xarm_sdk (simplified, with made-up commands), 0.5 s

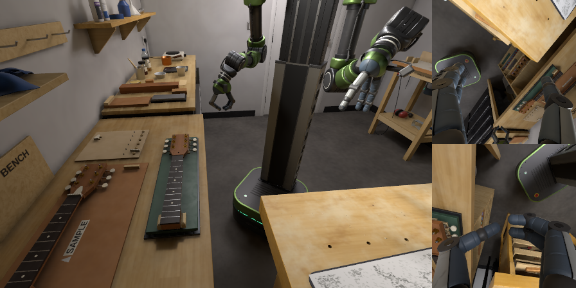R 339 -209 110, 8 8 -99, -86 51 -3, 12, tips 0 -15 129, 12 14 131, -12 14 131. L 440 323 299, 27 -9 -96, 91 -31 29, 126, tips 0 75 145, 12 -74 147, -12 -74 147. Base. Camera 1137 335 557, -67 -49 -56, -58 81 -2
right.set_servo_cartesian([339.4, -208.8, 109.5, -178.1, 6.3, -120.3])
right.set_gripper_position(80)
right.move_thumb(0.0, -14.7, 129.3)
right.move_index(11.5, 14.5, 130.6)
right.move_middle(-11.5, 14.2, 130.5)
left.set_servo_cartesian([440.1, 323.4, 298.8, 163.2, 0.1, 71.4])
left.set_gripper_position(850)
left.move_thumb(0.0, 75.2, 145.4)
left.move_index(11.5, -74.1, 146.5)
left.move_middle(-11.5, -74.1, 146.5)
base.move(0.0, 0.0, 0.0)

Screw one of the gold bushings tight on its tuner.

right.set_servo_cartesian([475.8, -229.6, 119.1, -182.0, 2.8, -112.5])
right.move_thumb(0.0, -15.1, 129.4)
right.move_index(11.5, 14.4, 130.4)
right.move_middle(-11.5, 14.3, 130.2)
left.set_servo_cartesian([441.2, 323.8, 298.2, 163.3, 0.1, 71.4])
base.move(-0.1, 0.1, 0.0)
